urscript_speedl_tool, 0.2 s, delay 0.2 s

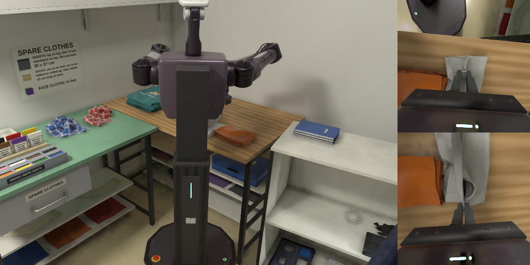R 144 763 1883, -8 99 7, -77 -11 63, 5. L 39 764 1757, -9 99 7, -77 -12 63, 11. Base. Camera 1661, 1 43 90, 100 -2 0

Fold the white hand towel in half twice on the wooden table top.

speedl(in_tool([-0.004, -0.059, 0.049, -0.21, -0.01, 0.04]), a=5) # right
rq_move(246) # right
speedl(in_tool([-0.007, -0.053, 0.052, -0.20, -0.01, 0.04]), a=5) # left
rq_move(242) # left
set_base([0.000, 0.000, 0.00])
